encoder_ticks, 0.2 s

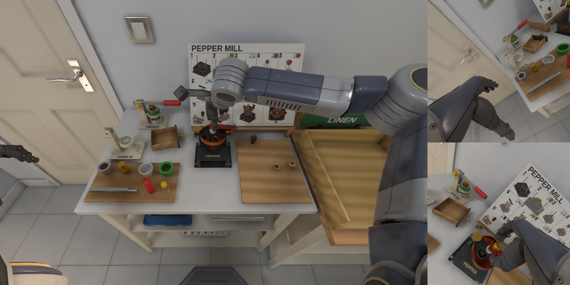R joints 18 102 -92 89 69 -71 68, 547 5 184, 0 2 -100, 99 15 0, 38, tips 15 21 124, 24 73 126, 7 74 126, -10 41 62, -21 40 56. L joints -81 -59 137 108 74 -103 -11, 328 479 197, 0 0 -100, -100 0 0, 96, tips 15 12 123, 21 -106 124, 4 -106 125, -13 -107 122, -28 -104 102. Torso joints 560. Base. Head 0 49. Camera 111 2 579, 66 0 -75, 0 -100 0
2256,3207,1005,3058,2828,1236,2822,38,15,21,124,24,73,126,7,74,126,-10,41,62,-21,40,56,1132,1378,3604,3280,2888,876,1918,96,15,12,123,21,-106,124,4,-106,125,-13,-107,122,-28,-104,102,560,0,0,2048,2049,2602

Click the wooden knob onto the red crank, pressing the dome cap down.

2255,3208,1004,3058,2828,1236,2823,38,15,20,125,24,73,126,7,74,125,-10,39,65,-21,39,60,1132,1378,3604,3280,2889,875,1918,96,15,12,123,21,-106,124,4,-106,125,-13,-107,122,-28,-104,102,560,0,0,2048,2051,2602
